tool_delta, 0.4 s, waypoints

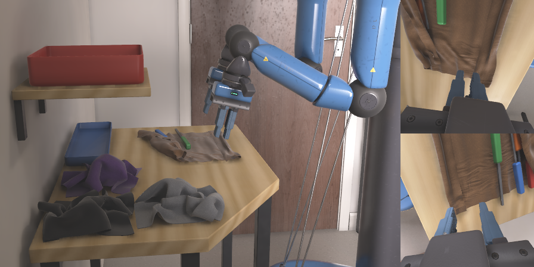R 41 330 1446, -30 95 -6, -94 -31 -15, 41. L 54 337 1232, -24 97 -3, 96 24 13, 14. Base. Camera 402, 0 27 96, 100 0 0

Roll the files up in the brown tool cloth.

R494541510504505496511 L504464530487500500491 B500500500
